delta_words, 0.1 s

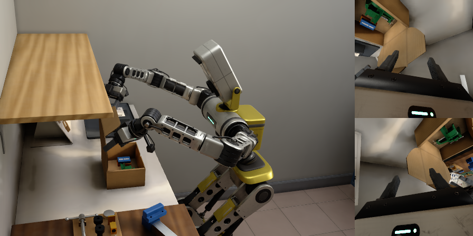R -278 761 1640, -30 71 -64, 91 0 -42, 78. L -184 753 1319, -64 71 29, -57 -18 -80, 77. Base. Camera 1779, 3 43 90, 100 -7 0

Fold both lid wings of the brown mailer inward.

L left 1 down 6 near 13 tipaway 7 tipright 3 B500500500
